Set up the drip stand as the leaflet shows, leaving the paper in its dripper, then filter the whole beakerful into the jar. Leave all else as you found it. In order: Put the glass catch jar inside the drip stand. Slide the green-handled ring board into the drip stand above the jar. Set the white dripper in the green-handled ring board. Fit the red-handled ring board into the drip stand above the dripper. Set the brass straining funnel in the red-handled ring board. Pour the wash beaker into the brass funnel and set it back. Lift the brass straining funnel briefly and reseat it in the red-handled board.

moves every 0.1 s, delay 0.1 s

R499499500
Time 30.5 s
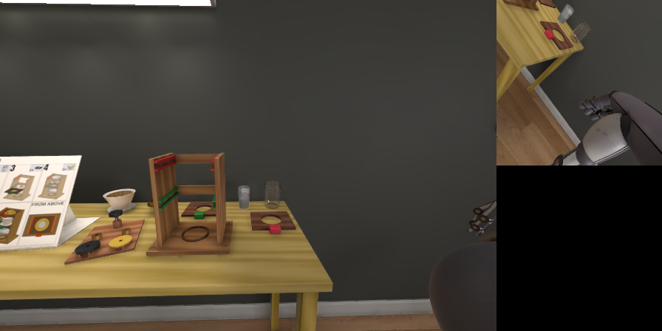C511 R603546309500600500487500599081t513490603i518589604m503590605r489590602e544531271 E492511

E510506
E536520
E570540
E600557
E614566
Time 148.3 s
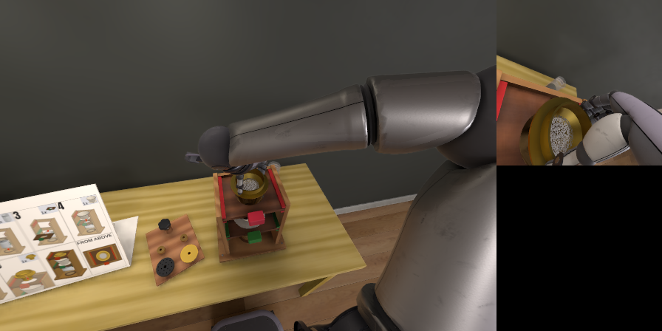C546 R503594324506600496549500587074t514494605i517582606m503581606r490577603e555523280 E489546

Rt498536500r501496500
hold
hold
R499502499
R500505500
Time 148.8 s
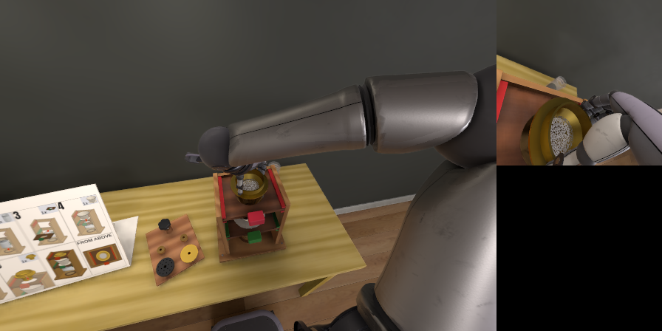C546 R502595324506600496549501587074t513494605i517581606m503581606r490577603e555523280 E489546

R500511500
R500516500
R500520500499500500500
R500521500
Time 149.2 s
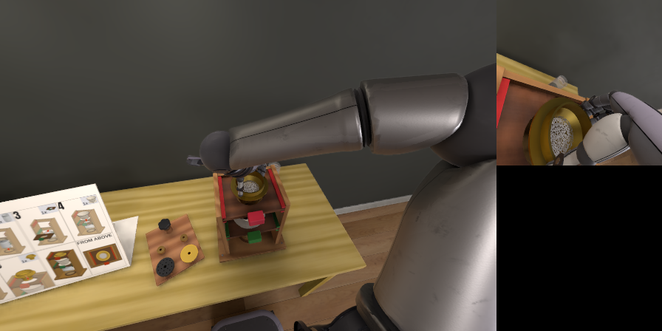C546 R503597324506600496549501587074t513494605i517581606m503581606r490577603e554524281 E489546

R500518500e496506509
R499515499e497505508
R499510499
R499507499
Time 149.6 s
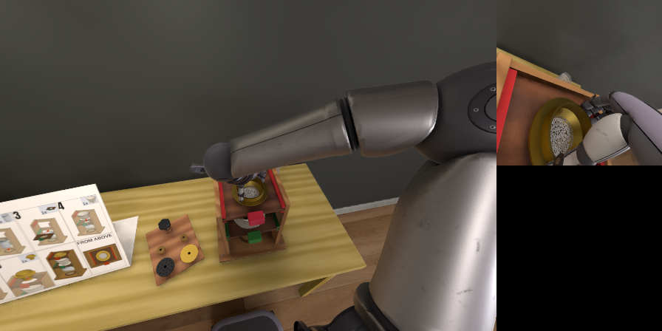C546 R503604325506600495549501587074t513494605i517581606m503581606r490577603e553525284 E489546

hold
hold
hold
hold
hold
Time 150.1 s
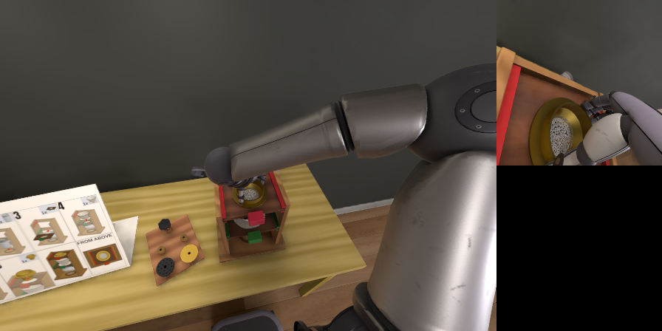C546 R503606325506600495549501587074t513494605i517581606m503581606r490577603e552526285 E489546

R499500500
hold
R500501500
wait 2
R499500499500500500500t499527502i498483502m501488500r500497500
Rt500509502i499494501m501496500r500499500
Rt500499500i500501500m500501500r500501500
Rt500498500i500502500m500502500r500502500
Rt500499499i500503499m500504500r500504500
R500500500t500498499i500503499m500504500r500505500
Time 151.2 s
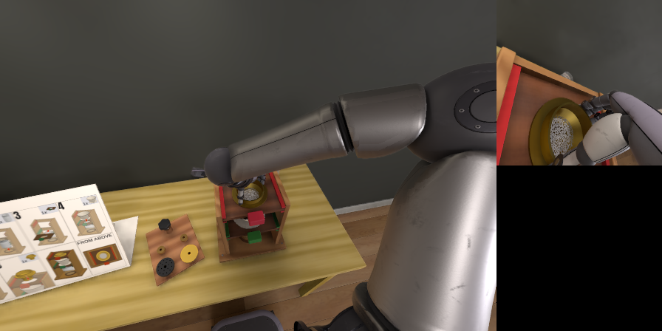C546 R503606325506600495549501587080t513491604i518584606m503583606r489578603e552526285 E489546

Rt500493496i500509496m500510498r500515498
Rt500492496i500513494r500512498
Rt500495498i500514493r500510498
Rt500499500i500505497
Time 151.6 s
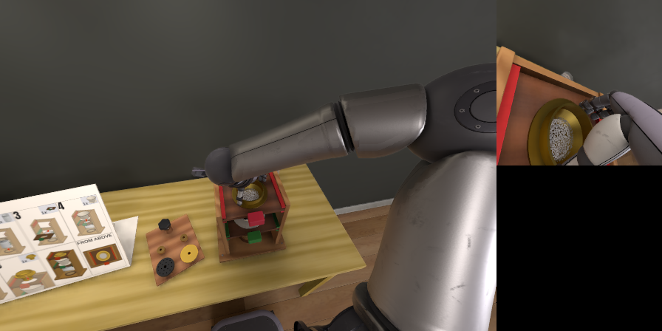C546 R503606325506600495549501587081t513484600i517591603m503592604r489592601e552526285 E489546

Rt500502501i500501499
Ri500499500
hold
hold
R499498499
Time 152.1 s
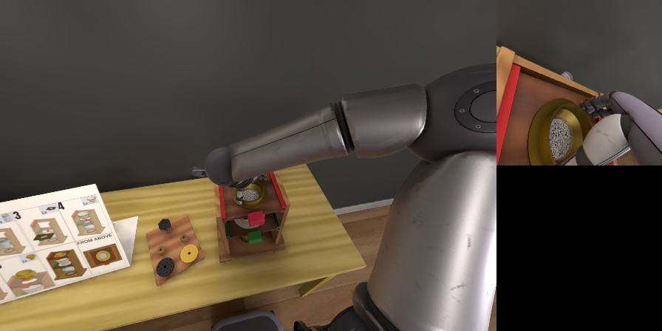C546 R503606325506600495549501587081t513486601i517590604m503593604r489594601e552526285 E489546

R499494499
R500487500
R502480503501499501500
R508475510502499504500
R516473518503498508500e535504490
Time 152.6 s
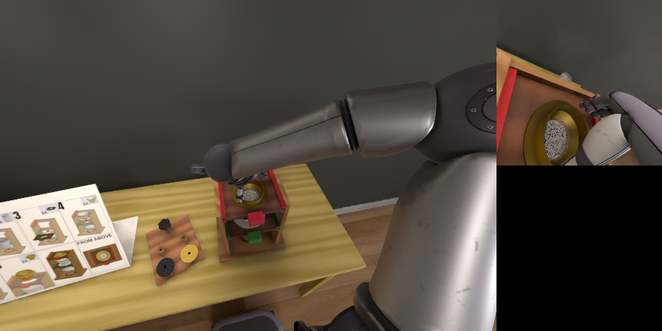C546 R503604325506600495549501587081t513486601i517590604m503593604r489594601e553525283 E489546

R527478530505497513500e551513491
R537484540507495516500e562523491
R545492547508494519500
R548498551509494521500t500502502i501496502m500495502r500494502
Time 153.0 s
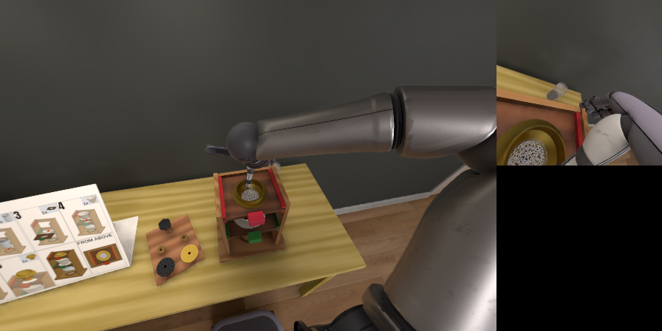C546 R510596333494600500546503589081t513486601i517590604m503593604r489594601e567528280 E489546

R549503553509494522500t500504502i501495501r500493502
R547508554509494522500t500505502m500495501
R545513554510494521500t500505502i500498500m500495500r500495500
R542519554510494521500e532549498
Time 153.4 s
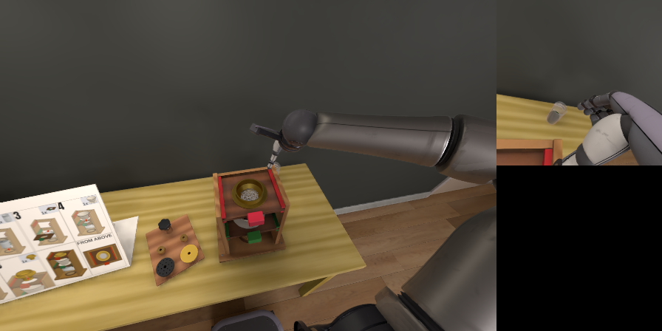C546 R524596350470595508538505592081t513489603i518585605m503589605r489588602e586541277 E489546

R538527553509494520500
R535535551509495520500t500502500
R529543547508495518500t500502500
R523550543507496516500t500502500
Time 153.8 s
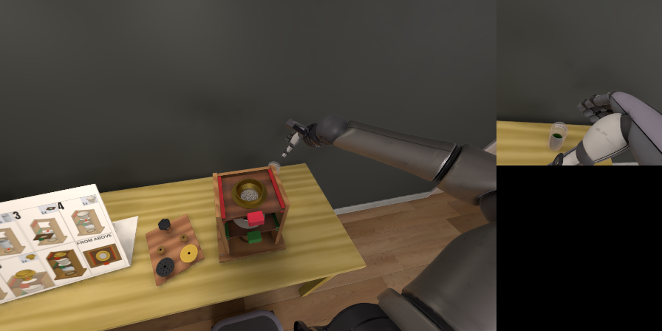C546 R535602366451586513531504595081t513492604i518585605m503585605r489585602e594555278 E489546

R517556538506497513500
R512561533506497511500
R508565528505498509500
R506567524504499508500
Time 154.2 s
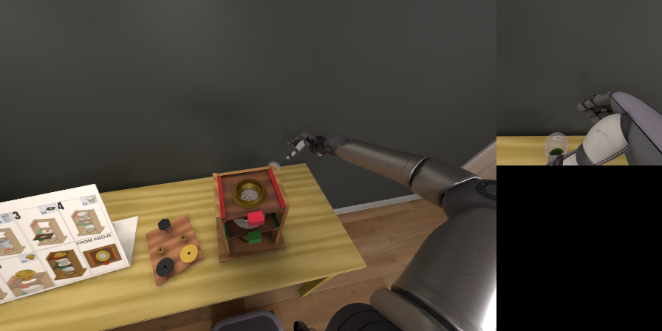C546 R543620381435574516525502597078t513494604i518585605m503585605r489585602e593566284 E489546

R503565519503499506500
R501559514502499505500
R500546509
R500532505501500503500
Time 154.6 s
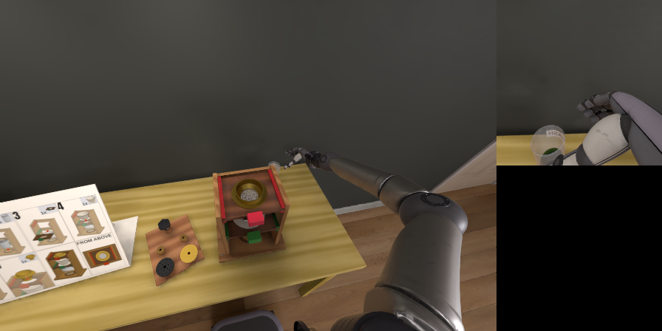C546 R544640388429569517523500597078t513494604i518585605m503585605r489585602e589584290 E489546

R499518502
hold
hold
hold
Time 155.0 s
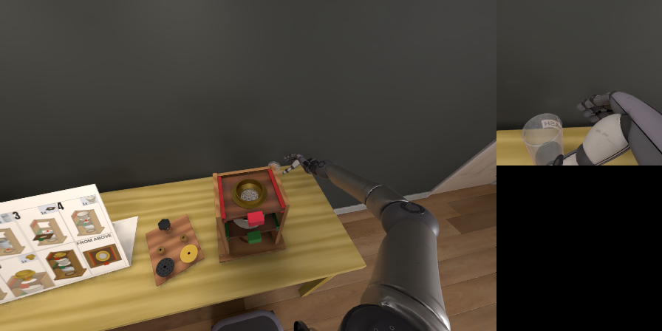C546 R545649389428567517523500597078t513494604i518585605m503585605r489585602e586593291 E489546

R499499499
hold
R498500499
R496502499
R492505500
R488509501
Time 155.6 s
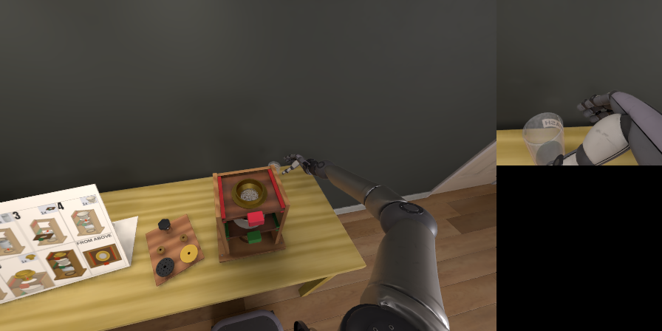C546 R544649390428567518523500597078t513494604i518585605m503585605r489585602e586593291 E489546

R484513502
R481515503
R481516503
R481516503
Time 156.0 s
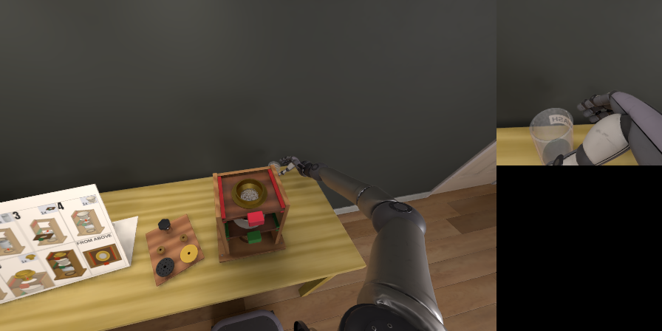C546 R540653390428567518523500597078t513494604i518585605m503585605r489585602e583595293 E489546

R483514503
R485512502
R488509502
R492506501
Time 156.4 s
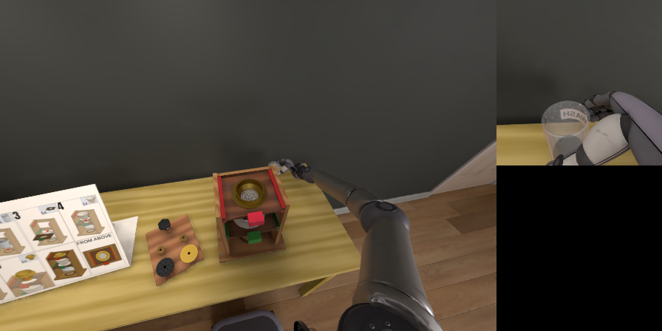C546 R535658391428567517523500597078t513494604i518585605m503585605r489585602e579599295 E489546

hold
hold
hold
R499499499
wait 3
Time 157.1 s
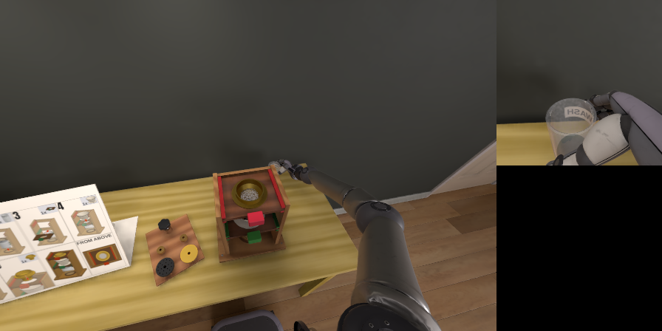C546 R533660392428567518523500597078t513494604i518585605m503585605r489585602e577600296 E489546

hold
R499498499
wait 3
Rt500506500i500495500m500495500r500495500
Rt500507500i500494500
Ri500494500m500495500r500494500
Rt499506500i500494500m500495500r500494500
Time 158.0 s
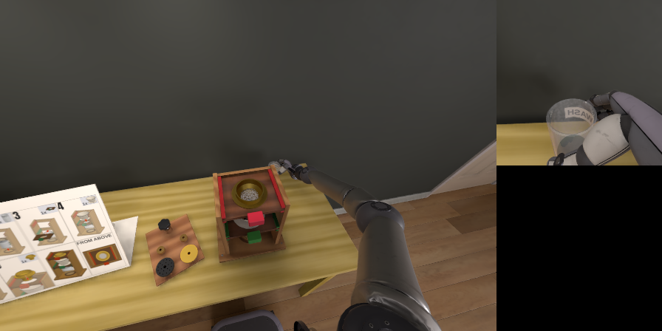C546 R533660392428567518523500597070t513499604i518580605m503582605r489581602e577600296 E489546

Rt499507500i500494500m500495500r500494500
Rt500507500i500494500m500495500r500495500
Rt500506500i500494500m500495500r500495500
Rt500505500i500494500m500495500r500495500
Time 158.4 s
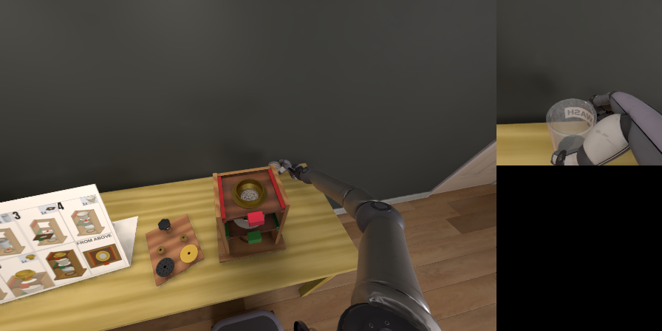C546 R533660392428567518523500597055t513506604i518573605m503575605r490574602e577600296 E489546

Rt500500501i500499500m500495500r500495500
Rm500495500r500495500
Rm500495500r500495500
Rt500509499i500495500m500499500r500497500
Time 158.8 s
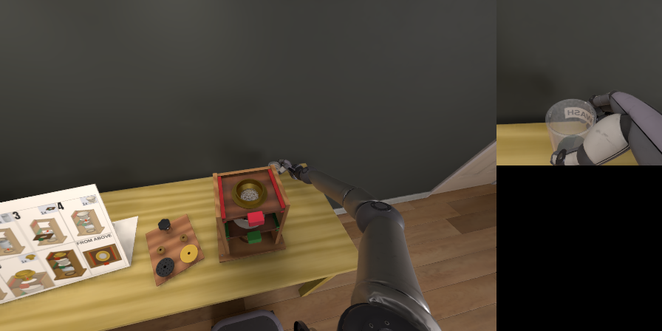C546 R533660392428567518523500597053t513505605i518572605m503570605r490568602e577600296 E489546

Rt501526496i499487499m500496499
Rt502539490i499479497m501492498
Rt503540488i499477496m501489498r500494499
R499498499t503540487i499475495m501486497
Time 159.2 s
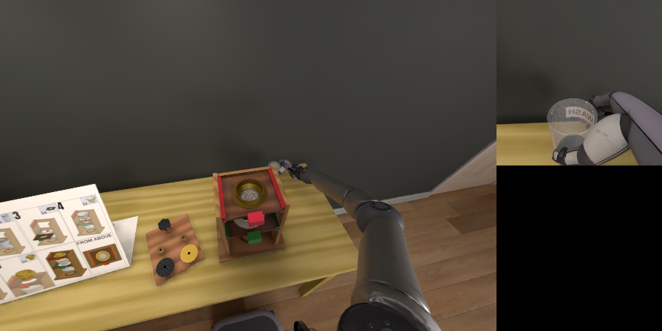C546 R533660392428567518523500597049t513509605i518571605m503571605r489567602e577600296 E489546

R499497499
R499494499r501493499
R500490499t502539487
R499484498500500499500
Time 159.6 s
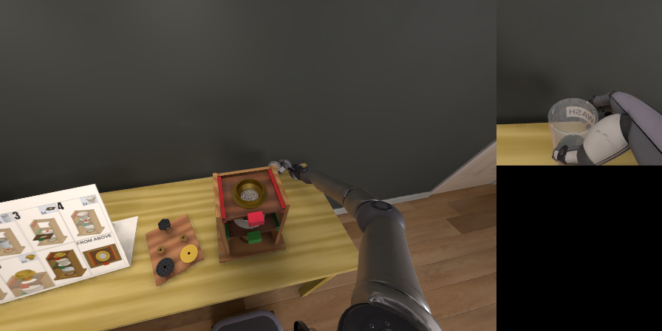C546 R533659392428567517523500597048t514510605i517571605m503570605r489566602e578599296 E489546

R500479496500499498500
R499472493499497497500
R500468490499495496500
R500463485499493495500
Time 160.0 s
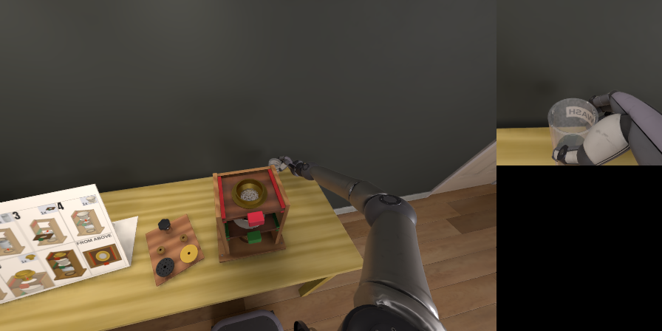C546 R533653391429568516522500598048t514510605i517571605m503570605r489566602e580593296 E489546

R500460481499491494500
R501457477498489493500t501539487
R502457474498488491500
R502456472497487491500
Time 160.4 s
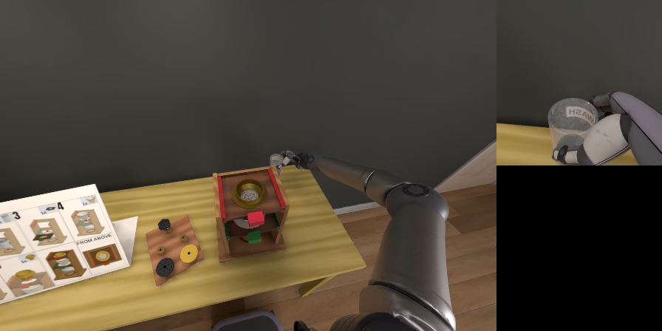C546 R533642386432572510514500599048t514510605i517571605m503570605r489566602e584581295 E489546

R502456471497487490500
R501456471497487490500e516476480
R501456471498487490500
R500456470498487491500
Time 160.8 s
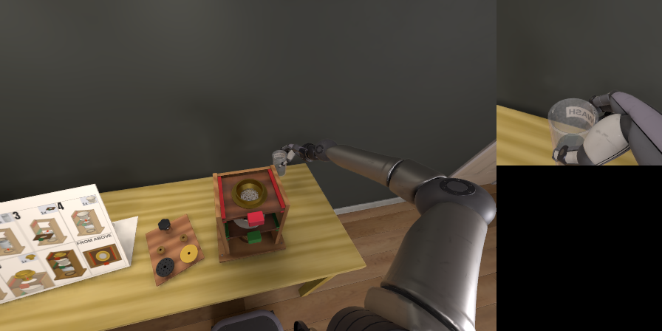C546 R534627376440580497498503600048t513510605i517570605m503570605r489566602e589570289 E489546

R500456470498487491500
R498456470498488492500t500539487i500475495
R497457470498488492500
R496457470498489492500
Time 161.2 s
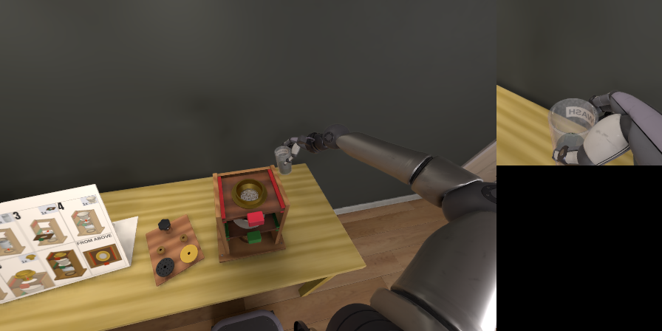C546 R535614366449585488485505599048t513510605i518570605m503570605r489566602e594565283 E489546

R495457469498489492500
R494458469498489492500
R492459468498489492500
R490461467498489492500
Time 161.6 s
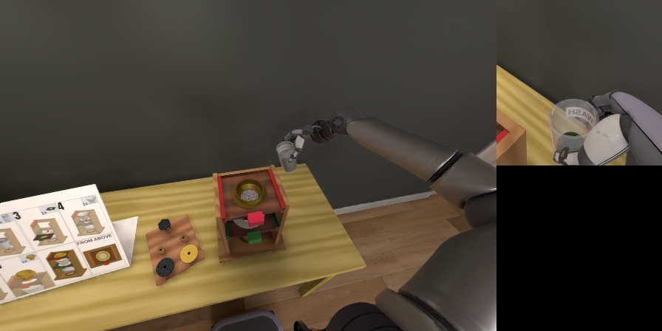C546 R534602358458589481475509596048t511509604i518569605m504570605r489566602e596561278 E489546

R487462466497489492500
R485464465497489492500
R483467465498488492500e497488497
R480472464498488492500e497489498
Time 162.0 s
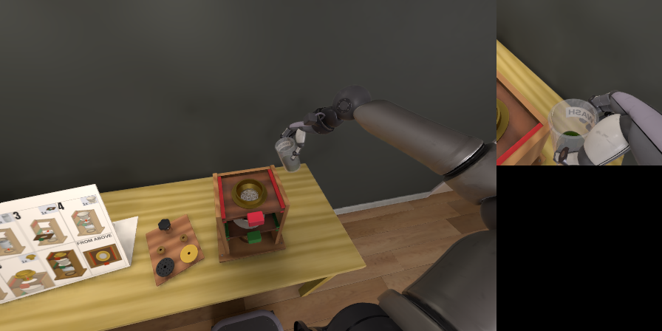C546 R530589346470592473463515592048t511509604i518569605m504570605r489566602e596557276 E489546

R479477464498489492500
R478483465498490492500t504540487
R479487469498491493500
R481491474498492494500
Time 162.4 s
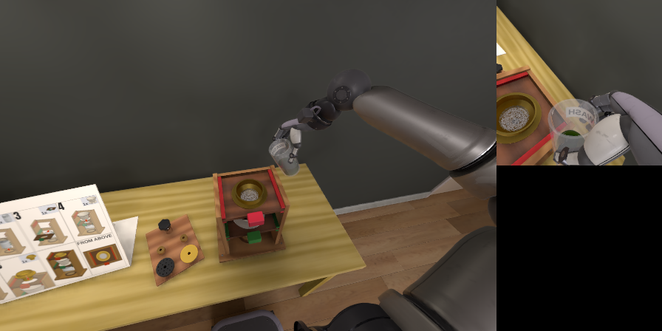C546 R524582334481593469454520587048t512509604i518569605m504570605r489566602e595553275 E489546

R484494479499493495500
R488497484499495497500
R491499489
R494500494499498499500
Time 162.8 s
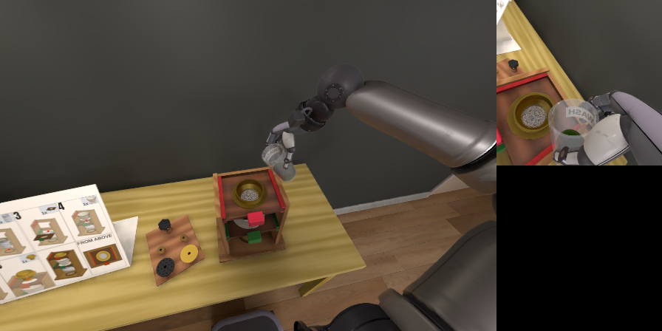C546 R520580328489593466449523583048t512509604i518569605m504570605r489566602e593550276 E489546

R497500497
hold
hold
hold
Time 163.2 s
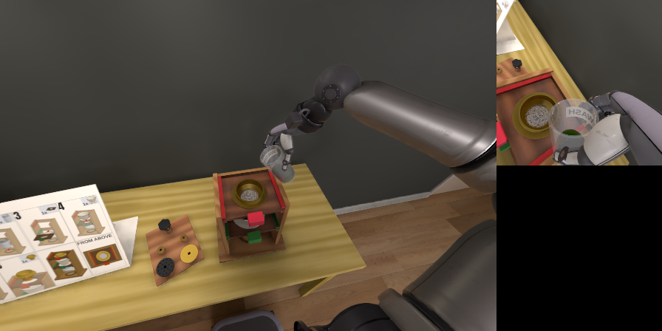C546 R519581327490593466448524582048t512509604i518569605m504570605r489566602e593549276 E489546

hold
R499499499501500499500
R498500499501500497500
R498502499502500495500
